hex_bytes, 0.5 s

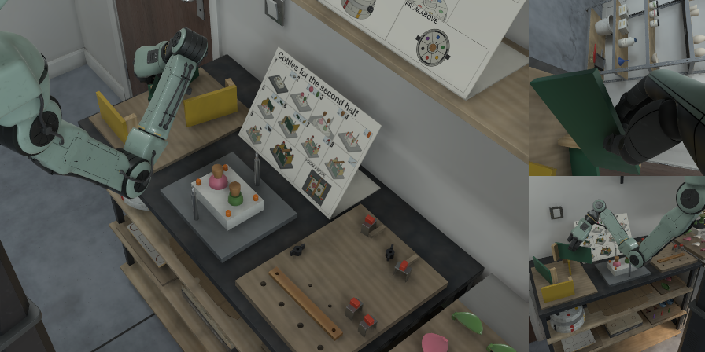R -290 1180 1485, 6 80 59, -100 1 8, 6, tips 20 43 148, 30 68 150, 10 68 150, -13 51 68. Camera 1434, 0 73 69, 100 0 0

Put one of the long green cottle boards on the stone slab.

9456C46D1A87868B97FFF800800800800800800800800800800800800
